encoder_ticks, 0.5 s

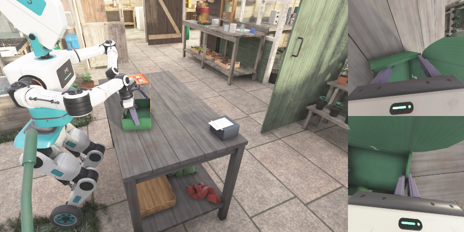R joints 96 33 -98 103 -97 80 -111, 493 -124 54, 21 1 -98, 2 -100 0, 10. L joints 98 33 -109 120 -130 74 10, 516 103 60, 61 -1 -79, 79 6 61, 85. Torso joints 248. Base. Camera 581 -1070 689, 11 84 -54, 99 -13 1
3139,2429,928,3223,939,2953,791,10,3168,2421,811,3409,572,2895,2163,85,248,0,0,2048

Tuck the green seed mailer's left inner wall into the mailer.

3136,2423,930,3222,938,2955,795,6,3160,2444,783,3406,566,2865,2113,85,247,0,0,2048
